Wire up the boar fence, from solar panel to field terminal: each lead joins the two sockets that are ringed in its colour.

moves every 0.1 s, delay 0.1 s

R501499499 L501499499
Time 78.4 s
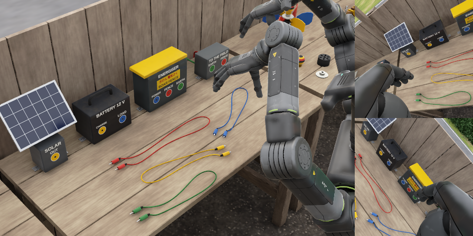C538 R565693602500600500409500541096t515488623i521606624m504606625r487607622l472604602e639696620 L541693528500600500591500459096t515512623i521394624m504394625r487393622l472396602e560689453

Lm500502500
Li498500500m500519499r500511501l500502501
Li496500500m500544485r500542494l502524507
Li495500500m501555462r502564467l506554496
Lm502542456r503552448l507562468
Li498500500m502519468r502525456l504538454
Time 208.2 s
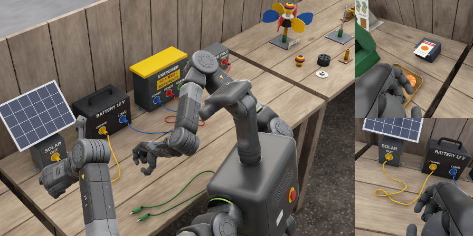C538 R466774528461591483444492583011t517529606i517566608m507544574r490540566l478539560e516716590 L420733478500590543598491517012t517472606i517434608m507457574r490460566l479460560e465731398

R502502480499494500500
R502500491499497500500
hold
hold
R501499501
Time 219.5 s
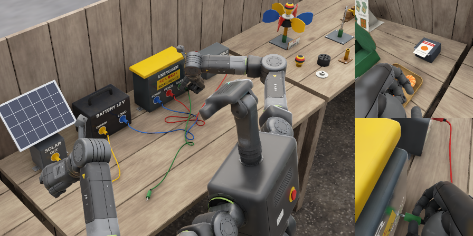C538 R506795670450586510571535562001t517535606i519556607m507545563r490543556l478541551e587743630 L421733478500590543598491517012t517472606i517434608m507457574r490460566l479460560e465731398

R495498503498503499500m500500499
R495498504499502499500r500501499
R494498505500502500500i506475481l500501500
R493499506500502500500
R493499506500502500500
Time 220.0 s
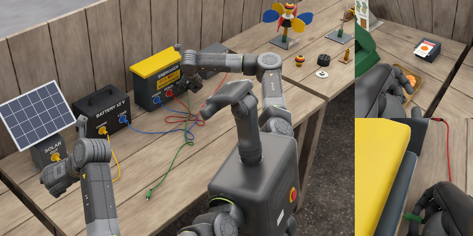C538 R504795671453587510575534557000t516536606i518557608m507545563r490543556l478541551e583741630 L421733478500590543598491517012t517472606i517434608m507457574r490460566l479460560e465731398

R492498507500502500500
R493499507500500500500
R494499505501497501500
R496499504501495502500
R498499503501496502500
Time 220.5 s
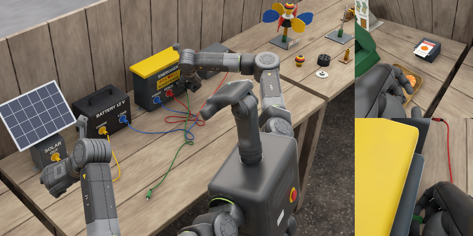C538 R503795672453588511576534556000t515536606i518557608m507545563r490543556l478542551e581741630 L421733477500590543598491517012t517472606i517434608m507457574r490460566l479460560e465731398

R500499501
R502499499501498501500
R502499498
R502499498500499500500
Rt505524482
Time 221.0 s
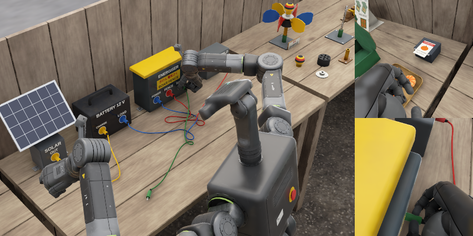C538 R504795672451587510572534560000t516536606i518557608m507545563r490543556l478542551e585742630 L420733478500590543598491517012t517472606i517434608m507457574r490460566l479460560e465731398

hold
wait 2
R501498499t503520487i505480486
R502498499t501507496i502492496
Rt500499500i500501500
Rt500499500
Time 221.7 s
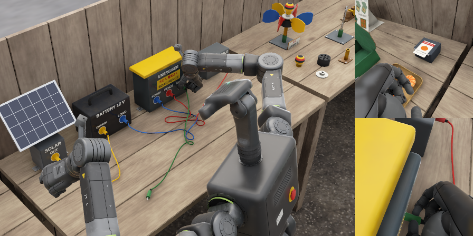C538 R504795672451587509572534560001t517535606i519557609m507545563r490543556l478542551e585742630 L421733478500590543598491517012t517472606i517434608m507457574r490460566l479460560e465731398

Rt500498500i499502500
R502497499t500498499i500502499
R506493497t500494501i499506499m500500502r500499501l500499501
R511486493500499500500t500493500i499507499m500499505r500500503l500500503
R521480481501496500500t500496500i499505500m500498507r500499504l500499504
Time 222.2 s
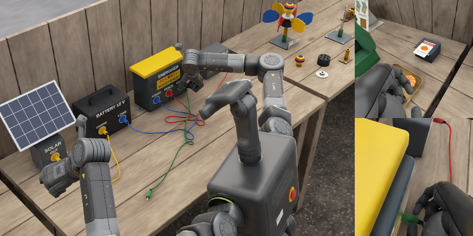C538 R506793671451587509572534560008t517530607i518562608m507545564r490543557l478542552e586742630 L421733478500590543598491517012t517472606i517434608m507457574r490460566l479460560e465731398

R525476467501492499500t500500499m500499507r500496505l501498506
R513480453502485498500m499500506r500498506
R492486444503478497500r500500504l500499502
R476492443504473497500r500501503l500500502e494492500
R470495446505471497500m500500501r500500502e487489501
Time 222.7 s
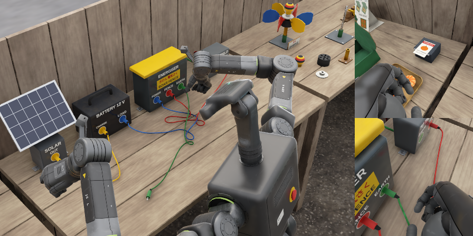C538 R511785654452588503561531573011t517528606i517566608m506543573r490541564l478540558e596743628 L421733478500590543598491517012t517472606i517434608m507457574r490460566l479460560e465731398

R470495450505469498500e486489501
R471496451505468499500i500499500l501499501e485492501
R472495453505468500500m500500501e485490500
R474496455506468500500e484492500
R473495455506467501500e484493500
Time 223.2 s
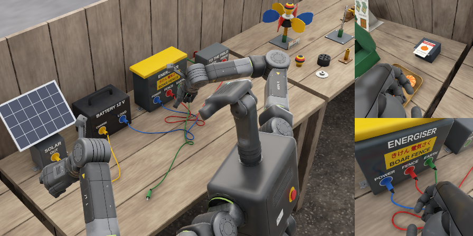C538 R495783627458590486512521597011t517529606i517565608m506543574r490541566l479539560e589738629 L421733478500590543598491517012t517472606i517434608m507457574r490460566l479460560e465731398

R473495455506467501500
R473496455505467502500
R474496456505467503500
R474496456505467504500
R475496454505468504500e480494499
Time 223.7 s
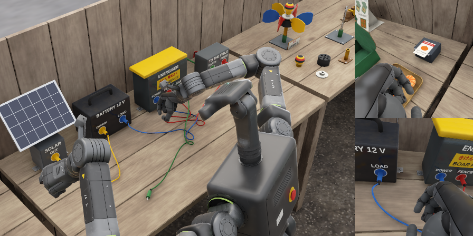C538 R481782605467591474458510590011t517529606i517565608m506543574r490540566l479539560e580735629 L420733478500590543598491517012t517472606i517434608m507457574r490460566l479460560e465731398

R477497452504468505500e480493498
R481499449503468505500
R488502446503469505500
R494504443502470505500
R502507440502471505500e480501498
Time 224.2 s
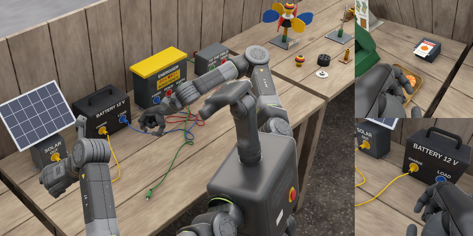C538 R472782583476591466420501560011t517529606i517565608m506543574r490540566l479539560e570733628 L420733478500590543598491517012t517472606i517434608m507457574r490460566l479460560e465731398

R508509438501473505500e478501497
R512513436500478505500e472501495
R512517437500485504500 Le502497499
R512525443500491502500
R511527451
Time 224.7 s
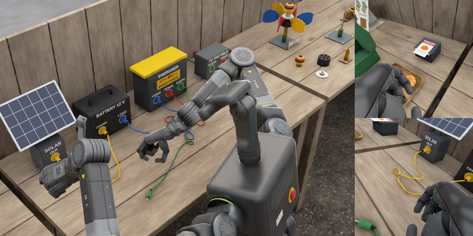C538 R475788550485591461403493522011t517529606i517565608m506543574r490540566l479539560e557734626 L420733478501590543598491517012t517472606i517434608m507457574r490460566l479460560e465731398

R509527467
R505518481
R503509493
hold
hold
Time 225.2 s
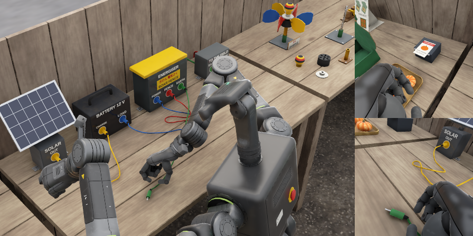C538 R478798537485590460402493520011t517529606i517565608m506543574r490540566l479539560e542740622 L420733478501590543598491517012t517472606i517434608m507457574r490460566l479460560e465730398

hold
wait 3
R502500502
hold
hold
hold
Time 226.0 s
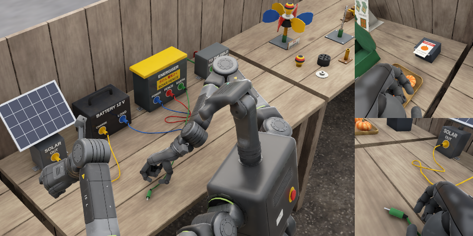C538 R478798538485591460402493520011t517529606i517565608m506543574r490540566l479539560e542740623 L420733478501590543598491517012t517472606i517434608m507457574r490460566l479460560e465730398

R498501495
R494504490
R490508484499501500500
R488511483
R491514486
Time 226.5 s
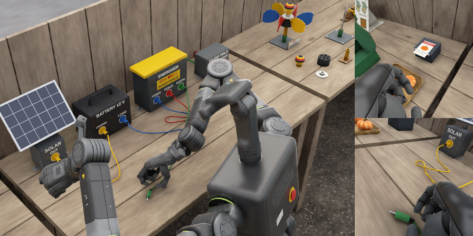C538 R475801533485590460402493521011t517529606i517565608m506543574r490540566l479539560e537742620 L420733478500590543598491517012t517472606i517434608m507457574r490460566l479460560e465730398

R496515493
R500512498
R501508500
R501504501t500500501
hold
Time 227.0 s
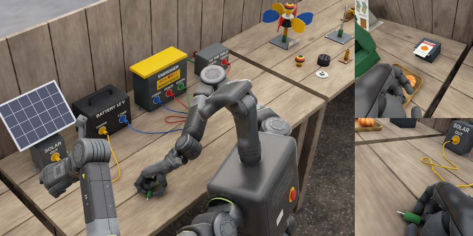C538 R473806531485590459403493521010t518529605i517565608m506543574r490540566l479539560e532747618 L421733478500590543598491517012t517472606i517434608m507457574r490460566l479460560e465730398

hold
R500502501t500504502i501495500
hold
R500501501i500494499
Rt499502501i501494500
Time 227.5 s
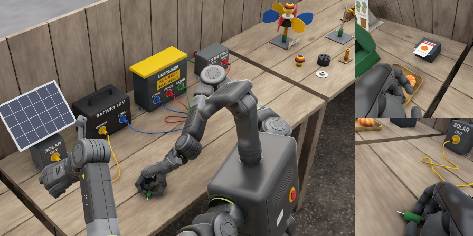C538 R473806531485590459402493521005t519532606i518561608m506543574r490540566l479539560e532747618 L420733478501590543598491517012t517472606i517434608m507457574r490460566l479460560e465730398

hold
Ri500499500
Rt499501499i500497498m500500499l500500499
R502500500t500505497i501494495m500500497r500500497l500500498
R502494501t500508496i502491494l501500497
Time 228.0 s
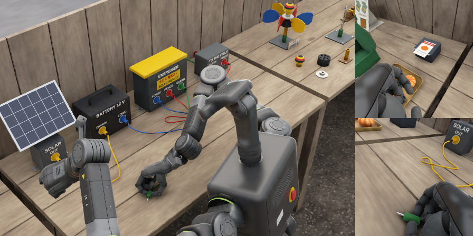C538 R473806531485590459403493521002t519533606i518557608m506543574r490540566l479539559e532747618 L420733478501590543598491517012t517472606i517434608m507457574r490460566l479460560e465730398

R502485501m500500497r500500497
R501469506t500506498i501494498m500500497r500500497l501501497
R503457514t500503499i500496499m500500497e522464507
R505457532m500500497r500500497l500500498
R507465549500501500500m500500497r500500497l500500498
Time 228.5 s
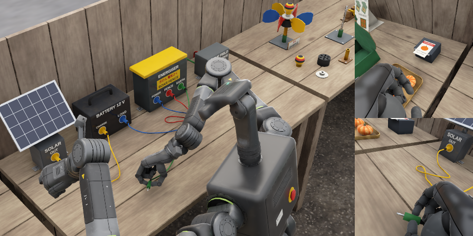C538 R474794534485590460403493521001t519534606i519557608m506543569r490540561l479540555e536740619 L420733478500590543598491517012t517472606i517434608m507457574r490460566l479460560e465730398

R509479561500504499500t500504498i501495498m500500497l500500498
R510488566500509498500t500503498i501496498m500500497r500501497l500501498
R510494567499514497500m500500497e556504514
R510495565499518497500m500501498l500501499e551505508
R511495562499520496500i501495497r499501499l500501499e545506506
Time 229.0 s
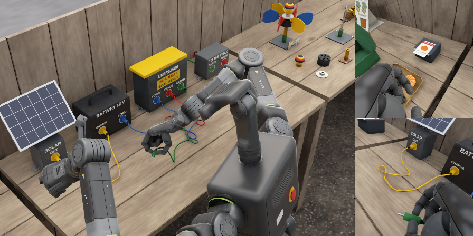C538 R478786564482590461406496535001t519534606i519557608m506543564r491541557l479540552e565736628 L420733478501590543598491517012t517472606i517434608m507457574r490460566l479460560e465730398

R514496561499521496500t500505498i501494497m500501499e541509503
R518497558498523496500t500506497i501493496r499501499l500501499e539509501
R523498556497524496500t500505498i500494497m500501499r500501499
R527499552497525496500t500504498i500496498
R531499550497525496500t501505498i501495498
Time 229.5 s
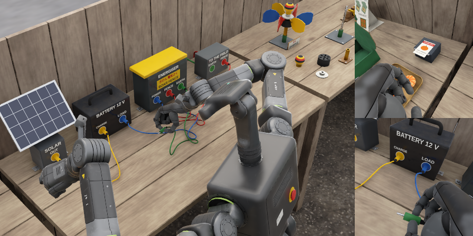C538 R484785590475590465423503563001t518534606i519557608m506545563r490542556l478542551e586740630 L420733478501590543598491517012t517472606i517434608m507457574r490460566l479460560e465731398

R533500546497525497500t501504498r500501500
R535500545497526497500
R535501543496526497500t500506497i501493496
R535501543496526497500t500507497
R534501543496526498500t501508496i502492495
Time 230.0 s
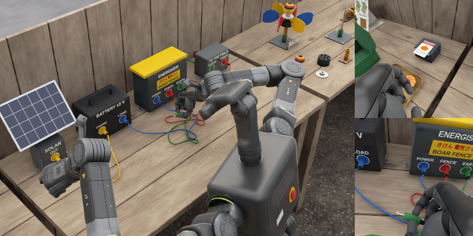C538 R502785615465590473460512591002t519534606i518557608m506545562r490543556l478542551e604748627 L421733478500590543598491517012t517472606i517434608m507457574r490460566l479460560e465730398

R534501543496527498500t501509495i502491495
R533500543495526499500
R534501543495526499500t501510495i502490495
R534501543495526499500i501490495
R535501543495526500500t501509496
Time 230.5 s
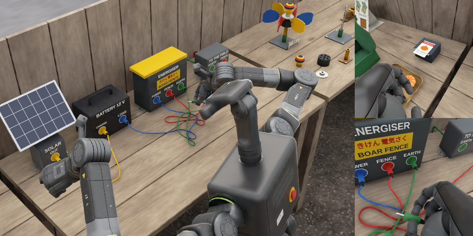C538 R518786637457589483504521598002t519534606i521557608m506545562r490543556l478542551e615754622 L421733478500590543598491517012t517472606i517434608m507457574r490460566l479460560e465730398

R535500544496525501500t501508497i500492496e512510492
R536500546496525501500t500507497i501493497e511510492
R536501547496524501500t500504498i501496498e508508494
R536501547496523501500t500505498i501495498e506505495
R536502549497522501500e504505496
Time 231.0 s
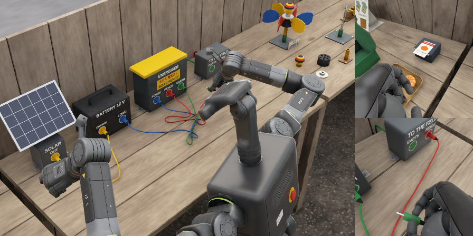C538 R535787660451587495542529586002t519534606i519557608m506545562r490543556l478542551e621758618 L421733478500590543598491517012t517472606i517434608m507457574r490460566l479460560e465731398

R533503552497521502500
R527508557498520502500
R518512558498517502500
R506515554499511501500t501506497i501494497
R498515547t501507496i501493496
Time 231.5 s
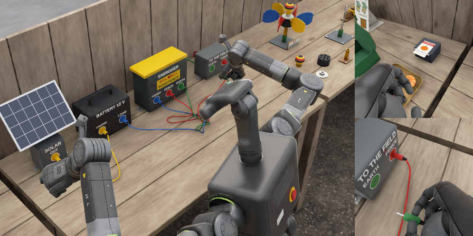C538 R549791687448585507566535566002t519534606i519557609m506545562r490543556l478542551e620758619 L421733478500590543598491517012t517472606i517434608m507457574r490460566l479460560e465730398

R495512533t501508496i501492495
R495507520t501509496i501491495
R497502508t501510495i502490495
R498500502501500500500t500507497i501493497
Rt501505498i501496498
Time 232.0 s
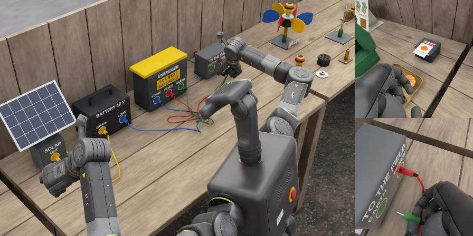C538 R547796700448585508568535565002t519534606i519556608m506545562r490543556l478542551e612753624 L421733478500590543598491517012t517472606i517434608m507457574r490460566l479460560e465730398

Rt500505498
hold
hold
hold
R500498497
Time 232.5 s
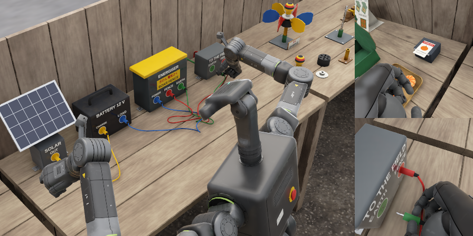C538 R547796700448585509568534565002t519534606i519557609m506545562r490543556l478542551e612753624 L421733478500590543598491517012t517472606i517434608m507457574r490460566l479460560e465730398

R499498497
hold
R500498499
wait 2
R496497504500501500500
R492497509
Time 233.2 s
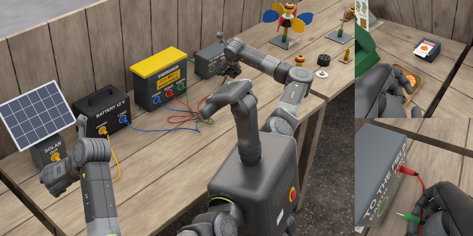C538 R547795699448585509568534565002t519534606i519557609m506545562r490543556l478542551e612753624 L421733478500590543598491517012t517472606i517434608m507457574r490460566l479460560e465730398

R491497510
R493498508
R495498505
R496499504
R496499504
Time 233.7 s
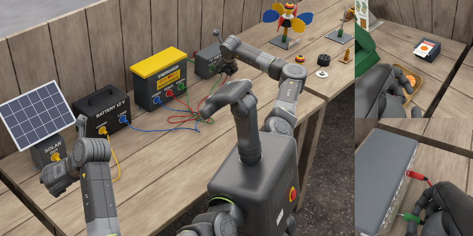C538 R543795703449585509568534564002t519534606i519557609m506545562r490543556l478542551e606751626 L421733478500590543598491517012t517472606i517434608m507457574r490460566l479460560e465730398

R496498504
R497498502
hold
Rt502506498i501494497
Rt502507497i501493496
Rt502508496i501492495
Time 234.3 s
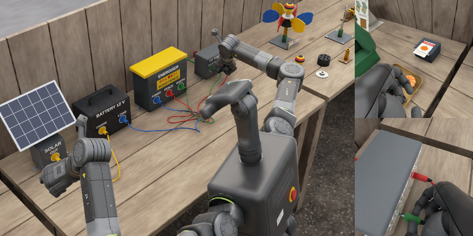C538 R542795705449585509568534564002t518534606i519557609m506545562r490543556l478542551e604750627 L421733478500590543598491517012t517472606i517434608m507457574r490460566l479460560e465730398

R498498500500501500500t503514492i503486491m500499501r500500501l500500501
R497497501499502499500t504522486i505480486m500499502r500499501
R496497502499503499500t504526482i506477482m500500501
R495497503499503498500i506476482r500500499l501500500
R495498503499503499500t504526482
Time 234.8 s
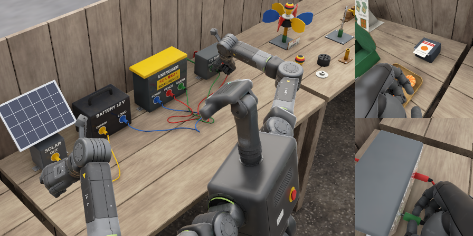C538 R541795705449586509570534563001t519535606i519556608m506544564r490543557l478542552e602749627 L421733478500590543598491517012t517472606i517434608m507457574r490460566l479460560e465730398

R494498503499503499500i506476481m500500499l500500499
R494498504e490493503
R493498505500502499500
R493498505500502500500
R493498504500502500500
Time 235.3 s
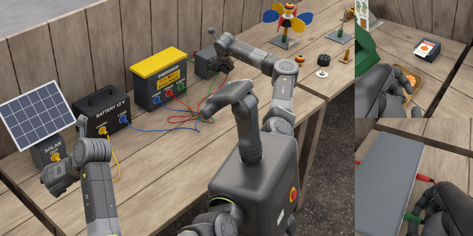C538 R540795706452587510573534559000t517535606i518556608m506545563r490543556l478542551e598747628 L421733478500590543598491517012t517472606i517434608m507457574r490460566l479460560e465730398

R493498505500500500500
R493498505501497501500
R495498504501495502500t505525482i506475480
R498498502501496502500
R500498500501497501500
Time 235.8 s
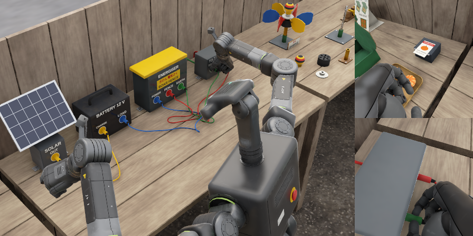C538 R540795707452587510573534559000t516536606i518557609m506545563r490543556l478542551e598747628 L421733478500590543598491517012t517472606i517434608m507457574r490460566l479460560e465730398

R501499499
R502499498
R501498498500499500500
Rt504524483i506476481
Rt503520487i505480485m500501499r499501499l500501499
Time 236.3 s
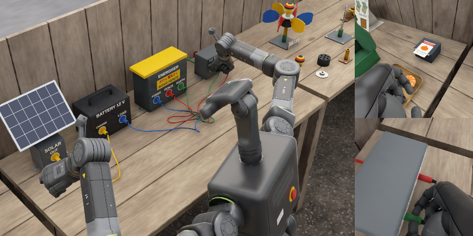C538 R540795707450586509570534562000t517536606i519556608m506545563r490543556l478542551e600748628 L421733478500590543598491518012t517472606i517434608m507457574r490460566l479460560e465730398

Rt502516490i504483489m500501498r499501498
Rt501512493i503487492
Rm501500500r500501500
R501498498m500500501r500500501
R502498498
hold
Rt501515491i503485490m500499501l501499501
Rt502518489i504482488
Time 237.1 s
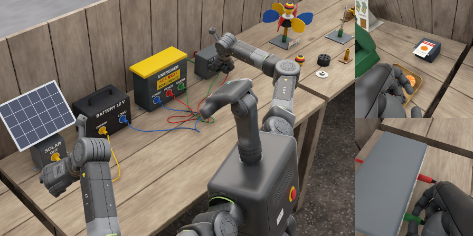C538 R540795707450586509570534563001t517535606i519556608m506545562r490543555l478542550e600748628 L421733478500590543598491517012t517472606i517434608m507457574r490460566l479460560e465730398

Rt502520487i504480486
Rt501517490i503483489
Rt500506497i501494497
R502497498t500499500i500501500
Rt500498500
R501498499t500498500i500502500
R501498499t500498499i500502499
R502497499t500494500i499507499m500500501r500499501l500500501
R506492497t499490500i498512499m500499506r500500503l500499504
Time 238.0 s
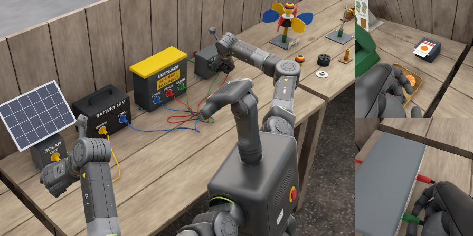C538 R541794706450586509570534563005t518532606i519559609m506545563r490543556l478542551e601748628 L421733478500590543598491517012t517472606i517434608m507457574r490460566l479460560e465730398

R512486493t499486502i498515500r500499504l501497504
R524478483501500499500t497489502i498512500m500500506r501496505l501499504
R536471471502500498500t498495500m500500506r500498506
R540462463504500496500t499499499m500500505r500500504l500500502
R538456459506500494500r500501503l500500502
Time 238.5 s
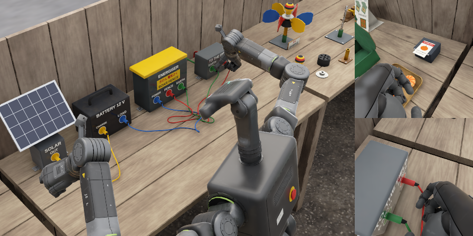C538 R549787701451587510571533563028t515517608i516576608m506544570r490540562l478540556e610751624 L421733478500590543598491517012t517472606i517434608m507457574r490460566l479460560e465730398

R534452458507500492500t501500499r500500502e523518486
R531453459506500492500m500500501l500500502e515517490
R523462467504500494500
R515473478r500500501
R508486489l501500501
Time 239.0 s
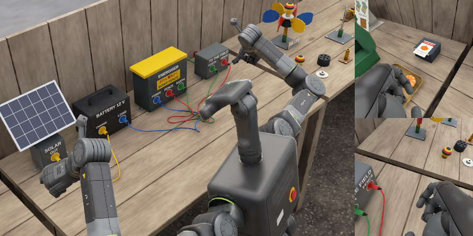C538 R565767682460590519573519565028t516518606i516576608m506544574r490540565l478540558e621759618 L421733478500590543598491517012t517472606i517434608m507457574r490460566l479460560e465731398

R503494496500499499500
Rl501499501
hold
hold
R500499499
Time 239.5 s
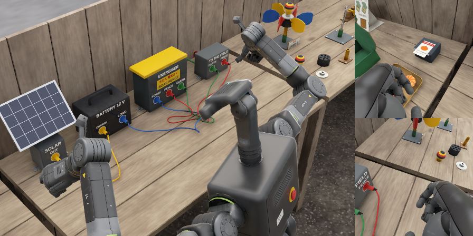C538 R567763680462590519573517566028t516518606i516576608m506544574r490540566l479539560e622760618 L421733478500590543598491517012t517472606i517434608m507457574r490460566l479460560e465731398

hold
R499500499
hold
hold
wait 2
R500499500
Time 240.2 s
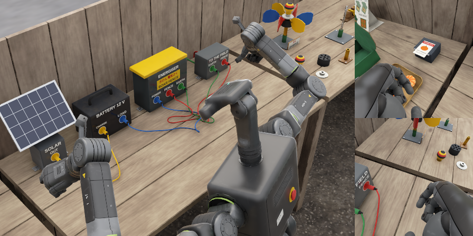C538 R567764680462590519573517566028t516518606i516576608m506544574r490540566l479539560e622760618 L421733478500590543598491517012t517472606i517434608m507457574r490460566l479460560e465731398

hold
hold
hold
hold
hold
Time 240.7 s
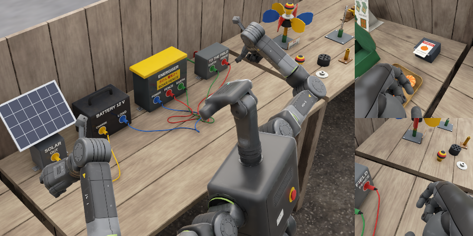C538 R567764680462590519573517566028t516518606i516576608m506544574r490540566l479539560e622759618 L421733478500590543598491517012t517472606i517434608m507457574r490460566l479460560e465731398

done
